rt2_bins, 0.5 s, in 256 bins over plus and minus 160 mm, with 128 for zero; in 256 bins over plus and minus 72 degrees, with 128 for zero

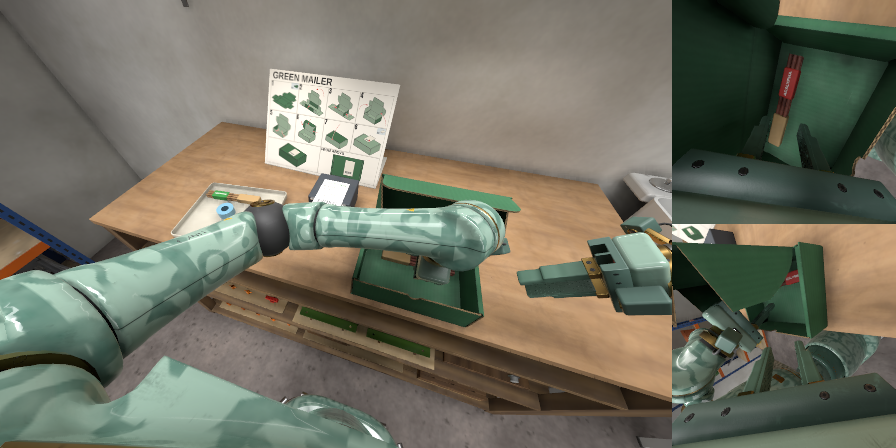R 403 -224 972, 0 71 -70, 2 -70 -71, 30. L 467 -79 881, 41 0 -91, -91 0 -41, 38. Base. Head 17 50. Camera 170 22 1297, 61 19 -77, 29 -96 0

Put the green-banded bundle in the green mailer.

0 128 128 128 128 128 128 186 75 194 162 128 150 128 166 128 128 128 128 128
